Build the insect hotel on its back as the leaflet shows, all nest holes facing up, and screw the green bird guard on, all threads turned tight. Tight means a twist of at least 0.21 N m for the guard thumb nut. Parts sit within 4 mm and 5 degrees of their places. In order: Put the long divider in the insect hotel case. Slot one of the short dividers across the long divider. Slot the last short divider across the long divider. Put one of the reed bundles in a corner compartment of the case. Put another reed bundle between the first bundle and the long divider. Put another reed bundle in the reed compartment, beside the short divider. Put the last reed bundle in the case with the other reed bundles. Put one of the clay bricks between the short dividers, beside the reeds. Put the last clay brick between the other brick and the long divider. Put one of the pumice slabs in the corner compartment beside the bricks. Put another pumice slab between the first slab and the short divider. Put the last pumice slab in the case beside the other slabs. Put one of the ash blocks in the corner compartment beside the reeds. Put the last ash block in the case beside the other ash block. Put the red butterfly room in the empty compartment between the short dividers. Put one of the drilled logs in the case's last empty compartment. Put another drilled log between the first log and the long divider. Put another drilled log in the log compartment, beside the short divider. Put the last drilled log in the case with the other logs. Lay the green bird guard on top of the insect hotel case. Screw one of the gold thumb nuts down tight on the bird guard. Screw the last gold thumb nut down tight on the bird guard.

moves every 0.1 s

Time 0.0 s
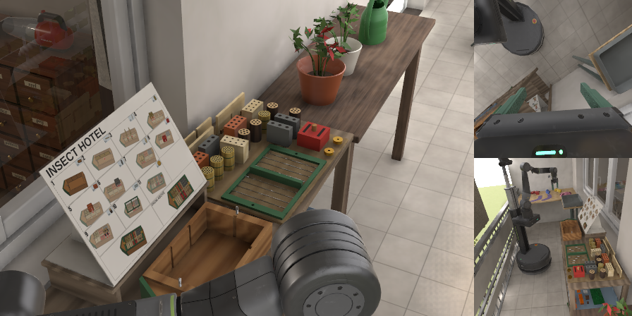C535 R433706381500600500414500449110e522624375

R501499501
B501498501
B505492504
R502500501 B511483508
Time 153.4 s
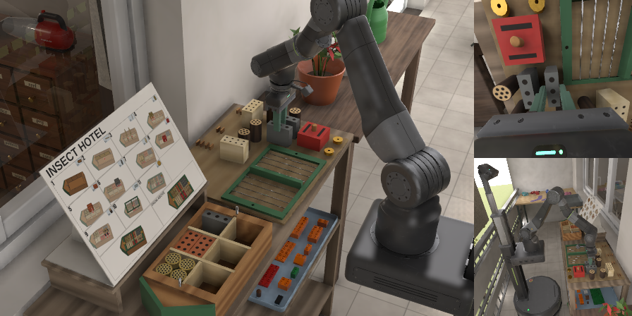C535 R530772675500600500451500413024e557650613

hold
hold
hold
R501486499
R501471499
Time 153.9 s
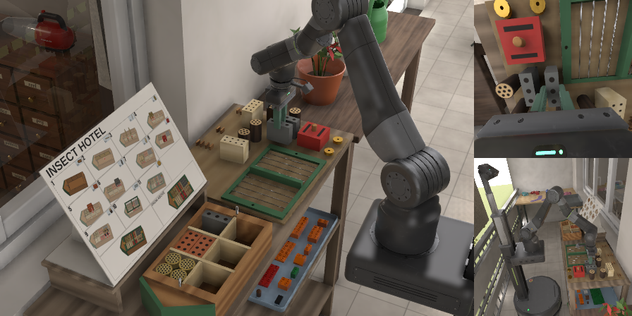C535 R530768675500600500451500413024e558649612

R501458499
R500451497
R496451491
R493458481501500499500
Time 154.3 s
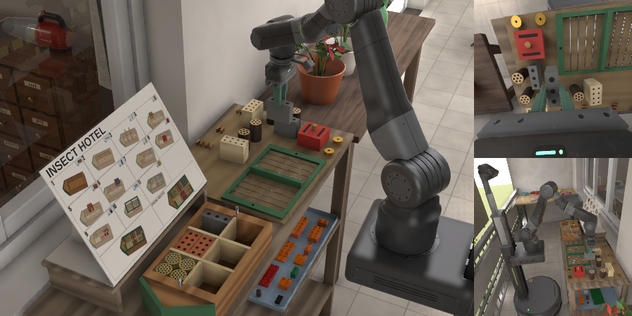C535 R529748672500600500451500413024e564641604

R487474467
R482490456501499499500
R480498452502499499500
R481499450
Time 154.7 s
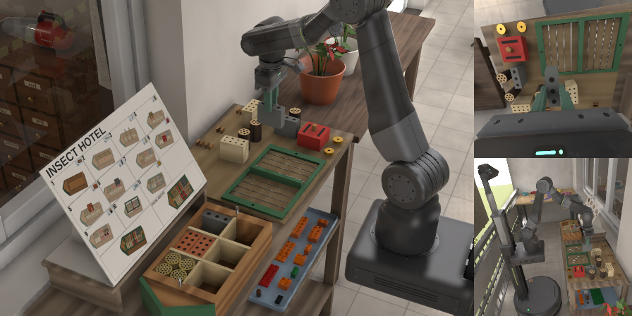C535 R522744656502600503452503412024e565635591

R481499450501500500500
R481499451501499499500
R481499451502499499500
R481500451
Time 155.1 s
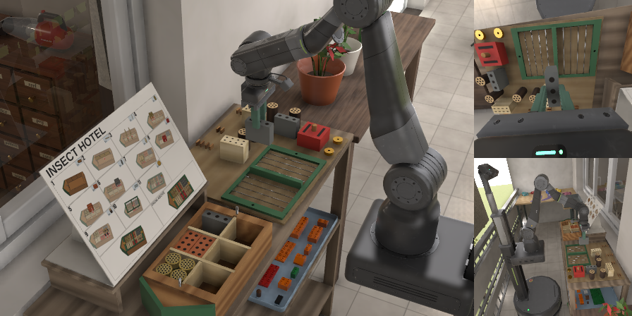C535 R512744632503600506453507412024e565631579

R481499451501500500500
R481499452501499499500
R480499452501499499500
R480500451501500500500
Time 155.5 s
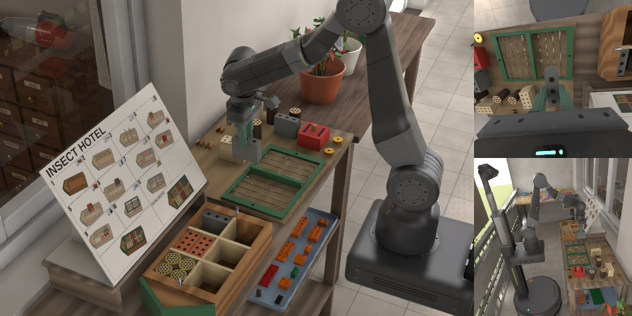C535 R503744611504600508453509412024e564630569

R481499451501500500500
R481499452501499499500
R480499452501499499500
R480499452501500500500
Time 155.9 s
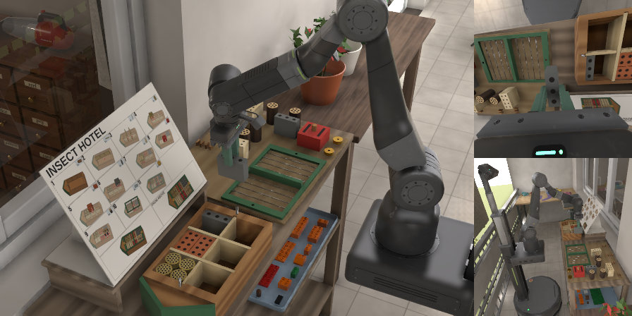C535 R495744592506599511454512412024e561630561

R481499452501500500500
R481500452501499499500
R481500452501499499500
R482501455501500499500
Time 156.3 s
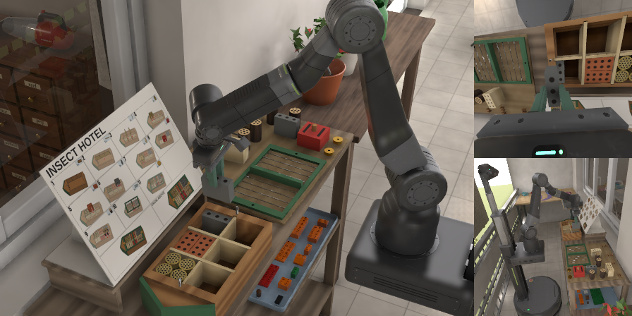C535 R485744568507599513455515412024e556632553

R487507466501500500500
R491515479
R496519491
R500518498
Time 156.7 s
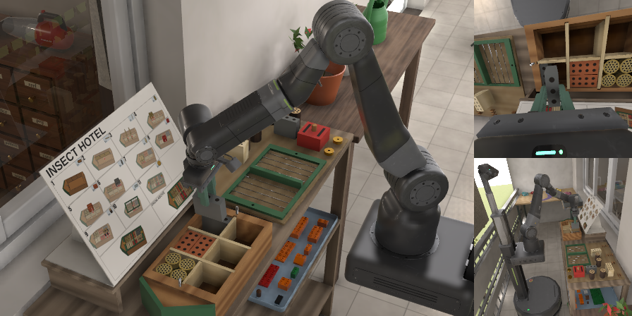C535 R481751560507599514455516412024e550635547

R502511500
R502502501500500500500
R501499501
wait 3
R502499501
